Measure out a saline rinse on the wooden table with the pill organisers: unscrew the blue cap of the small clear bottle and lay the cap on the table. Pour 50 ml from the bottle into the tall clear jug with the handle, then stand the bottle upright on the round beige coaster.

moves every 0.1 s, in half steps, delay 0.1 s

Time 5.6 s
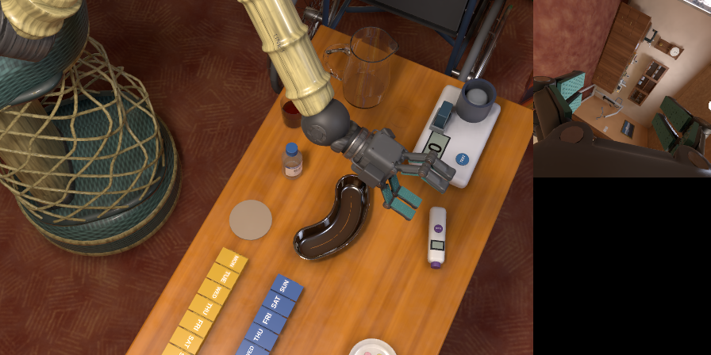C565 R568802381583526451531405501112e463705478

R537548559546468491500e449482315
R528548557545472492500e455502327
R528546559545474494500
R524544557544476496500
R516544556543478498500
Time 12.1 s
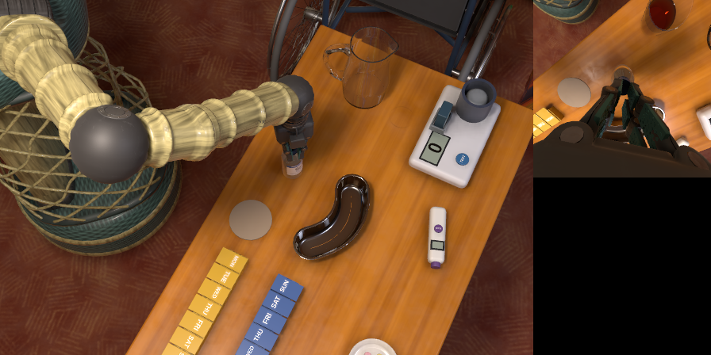C565 R507873441501600501598499521013e438740376

R491502505497500501500
R486496507496500503500
R490492507e501494503
R496488503e496496498
R500488500e496496498
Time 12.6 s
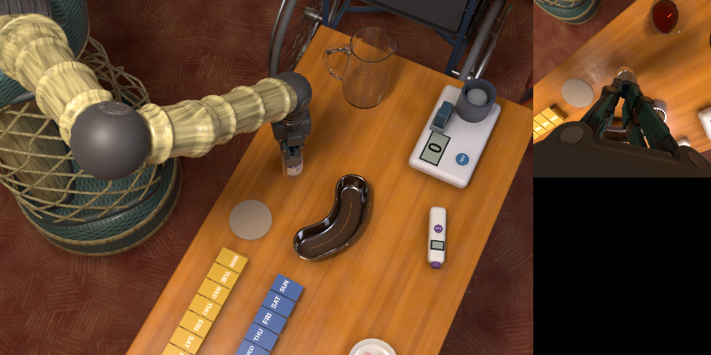C565 R505872442500600500598500521013e438738377

R499492502e498498499
Re498498499
hold
hold
hold
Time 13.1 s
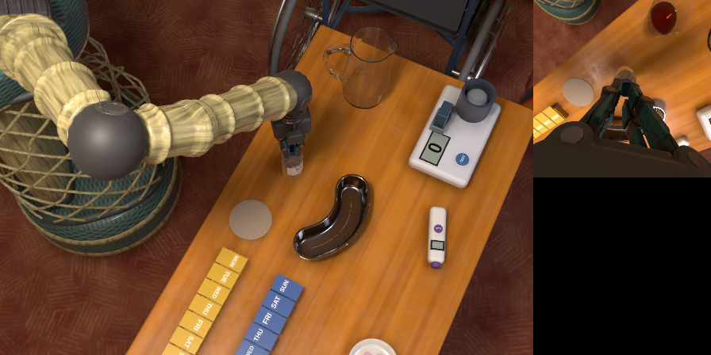C565 R505871442500600500598500521013e438738377

hold
hold
R503502508498508499500
R507504514498516499500
R508506512500512500500
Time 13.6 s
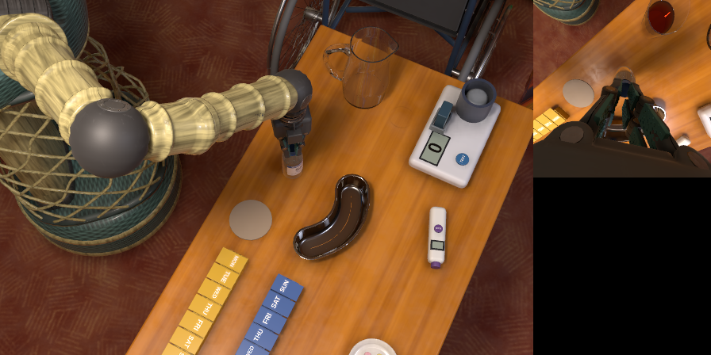C565 R505871443500600499599500517013e438737378

R504508506e506508501
R498510499e504510497
R496514498e505508498
R498516499e508508502
R498522499e509512500
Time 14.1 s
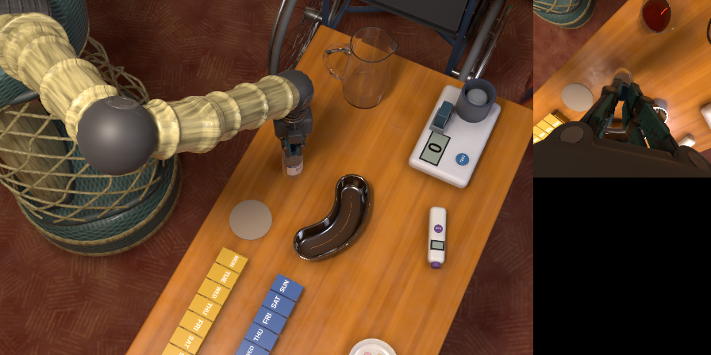C565 R506873443500600500599500513013e441738379

R497532496e513516501
R498538495e514516502
R497540496e516518503
hold
hold
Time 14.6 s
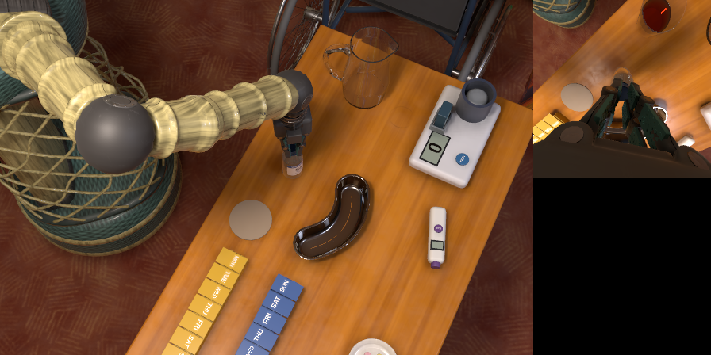C565 R506873443501600499599499514013e441738379

R498544499499498502500
R498546499499494502500
R498548499501476503500
R497548496501458503500e512532492
R495548496501444503500e510536487
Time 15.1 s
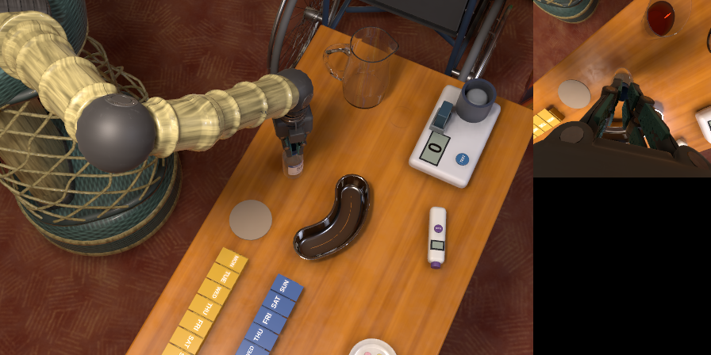C565 R506873444501600499597499525013e442738379

R495548496501440503500e512536488
R496548494498460504500e517528497
hold
hold
R505504498500500500500
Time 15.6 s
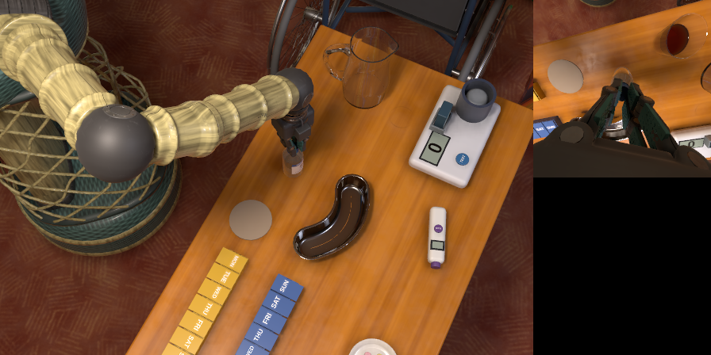C565 R506873444501600499584500555013e441742377

hold
hold
R495506502
hold
R500506500500500500500
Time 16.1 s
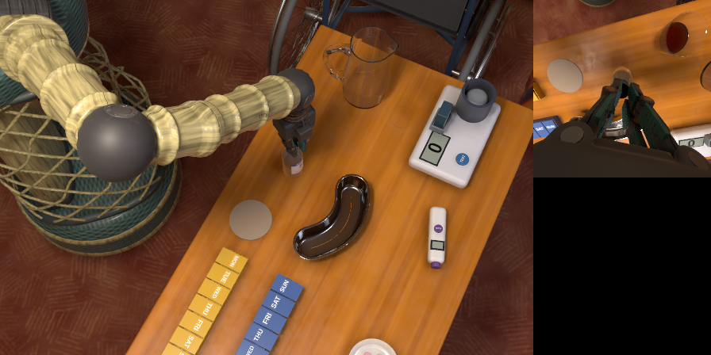C565 R507873444501600499584499554013e440741377

hold
R498506499
hold
R497504501e502508496
R500500500501500503500
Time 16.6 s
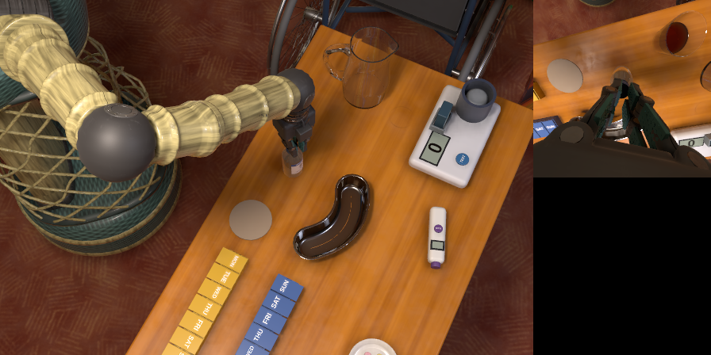C565 R507873444501600500584499554013e440741377

R500494500501506503500
R497490501500518500500
R494486504500530500500e495486506
R494490504500540500500e498486508
R496496503500544500500e504486511
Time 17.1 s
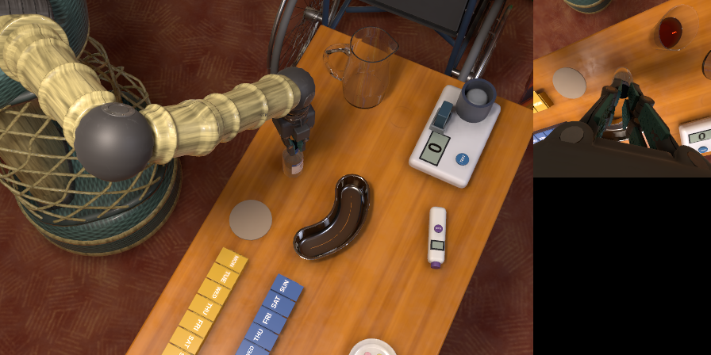C565 R506871444500600500592500540013e439739377

R499500502500542500500
R499500502500532500500e504490511
R499498502500516500500
hold
hold
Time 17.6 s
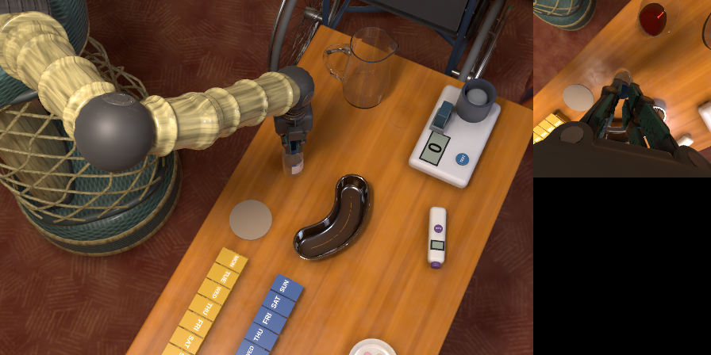C565 R506871444500600500599500513013e440736380

hold
hold
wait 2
R498500504
hold
hold
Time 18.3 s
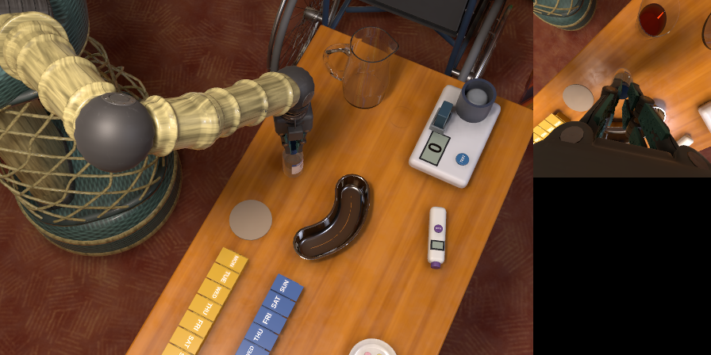C565 R506871445500600500599500513013e440736380

hold
Re497510492
Re489534471
Re484554457
Re484562455
Re483566457
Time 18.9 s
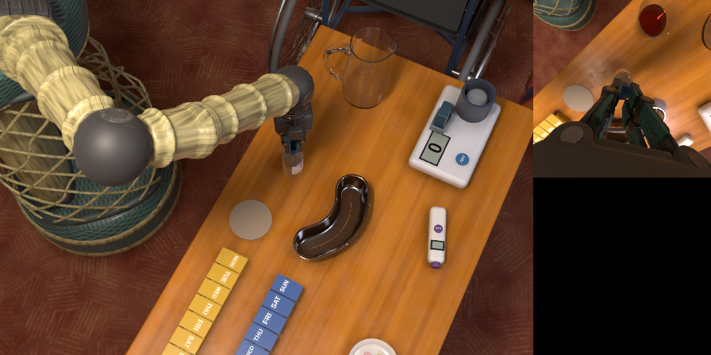C565 R506871445500600500599500513013e438743375

Re485566462
Re484566464
Re486564469
Re487564472
Re489560477
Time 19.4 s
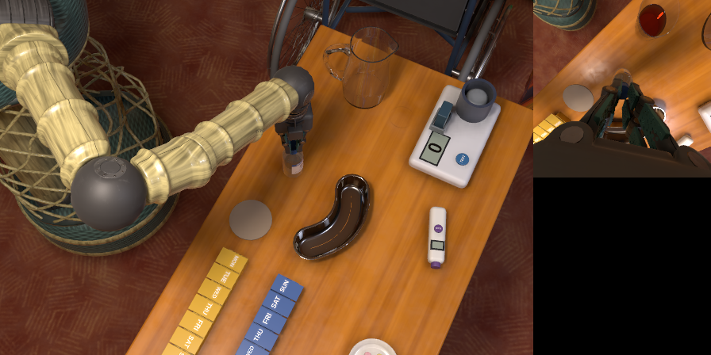C565 R506871445500600500599500513013e434761364

Re488556479
Re492552485
Re495536491
hold
R500498500
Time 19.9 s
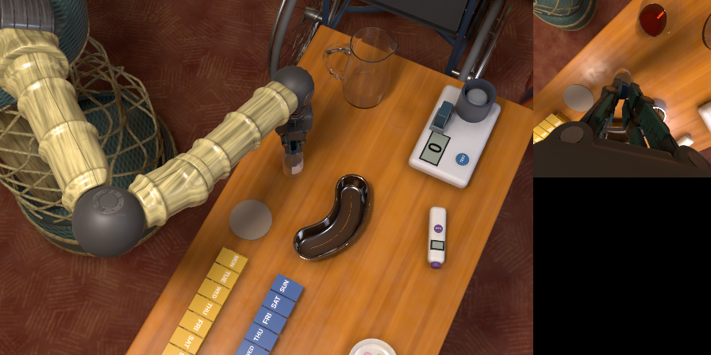C565 R506871445500600500599500513013e431774359

hold
hold
R499504502
R498510504
R498512504
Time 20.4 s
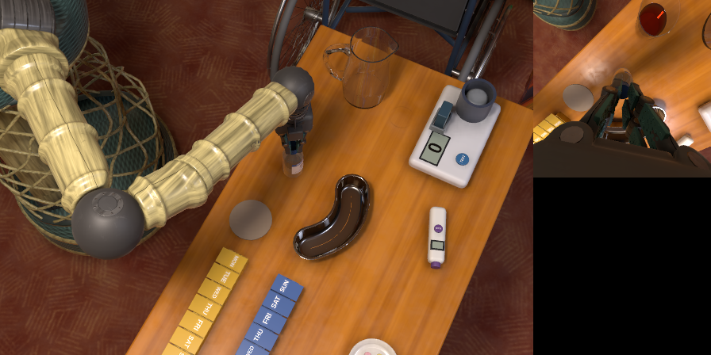C565 R506872444500600501599500513013e431775359

R499514502
R498516499
R498522499
R499530497
R499536497499500502500
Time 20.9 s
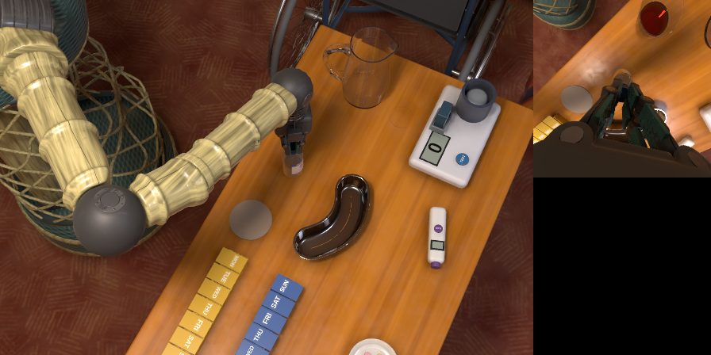C565 R506873445501600500599499513013e432774360

R497538496
hold
hold
R498544495
R496548494501492503500
